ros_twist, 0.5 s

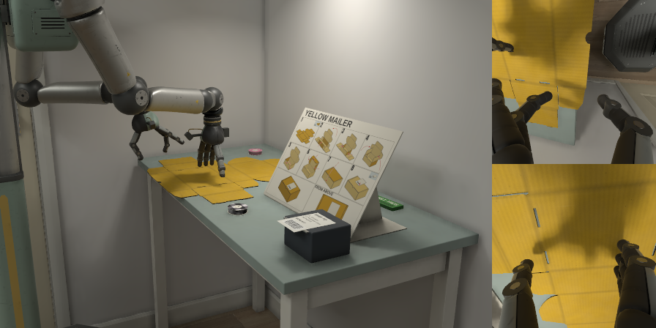R 545 -25 48, 1 0 -100, 7 100 0, 126, tips 0 -75 145, 23 74 147, 0 74 147, -23 74 147. L 386 128 87, 21 -1 -98, -97 11 -21, 71, tips 0 47 144, 23 -103 129, 0 -42 145, -23 -103 129. Base. Camera -198 -1561 526, 48 84 -27, 87 -49 0

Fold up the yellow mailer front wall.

right_twist: {linear: {x: 0.000, y: 0.000, z: 0.000}, angular: {x: 0.00, y: 0.00, z: 0.00}}
right_gripper: {position: 0.126}
right_thumb: {thumb_x: 0.000, thumb_y: 0.000, thumb_z: 0.000}
right_index: {index_x: 0.000, index_y: 0.000, index_z: 0.000}
right_middle: {middle_x: 0.000, middle_y: 0.000, middle_z: 0.000}
right_ring: {ring_x: 0.000, ring_y: 0.000, ring_z: 0.000}
left_twist: {linear: {x: 0.000, y: -0.019, z: -0.029}, angular: {x: -0.01, y: -0.01, z: 0.05}}
left_gripper: {position: 0.057}
left_thumb: {thumb_x: 0.000, thumb_y: -0.023, thumb_z: -0.023}
left_index: {index_x: 0.000, index_y: -0.002, index_z: 0.000}
left_middle: {middle_x: 0.000, middle_y: 0.007, middle_z: -0.023}
left_ring: {ring_x: 0.000, ring_y: -0.002, ring_z: 0.000}
cmd_vel: {linear: {x: 0.000, y: 0.000}, angular: {z: 0.000}}
